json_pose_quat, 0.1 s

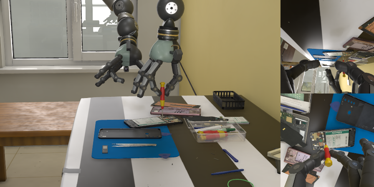R 439 91 796, -8 -1 -100, -94 -32 7, 5, tips 0 -13 144, 23 78 145, 0 11 146, -23 78 145. L 347 263 786, 0 -71 -70, 100 0 0, 29, tips 0 25 129, 23 -102 129, 0 -22 131, -23 -103 129. Base. Camera 307 -1061 1051, 6 97 -22, 100 -6 0
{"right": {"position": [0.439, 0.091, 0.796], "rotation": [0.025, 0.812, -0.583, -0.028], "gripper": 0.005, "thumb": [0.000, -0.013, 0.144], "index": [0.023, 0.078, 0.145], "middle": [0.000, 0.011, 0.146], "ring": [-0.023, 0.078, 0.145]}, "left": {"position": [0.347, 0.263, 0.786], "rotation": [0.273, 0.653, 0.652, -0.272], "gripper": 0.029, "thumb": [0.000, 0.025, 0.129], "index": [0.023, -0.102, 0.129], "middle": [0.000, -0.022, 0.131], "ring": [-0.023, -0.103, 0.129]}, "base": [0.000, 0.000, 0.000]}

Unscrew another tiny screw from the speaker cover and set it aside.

{"right": {"position": [0.440, 0.089, 0.797], "gripper": 0.000, "thumb": [0.000, 0.006, 0.134], "middle": [0.000, -0.019, 0.130]}, "left": {"rotation": [0.273, 0.653, 0.652, -0.271], "middle": [0.000, -0.022, 0.130], "ring": [-0.023, -0.102, 0.130]}}
